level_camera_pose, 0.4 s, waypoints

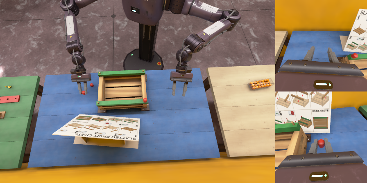R -361 863 318, 5 55 -83, -100 1 -5, 23. L 225 751 267, -6 57 -82, -100 0 8, 46. Base. Camera 975, -1 94 35, 100 1 0
R410716330505555417400501495023 L556688317494557418400500508046 B500500500

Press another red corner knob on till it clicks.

R437692309503556417400500496000
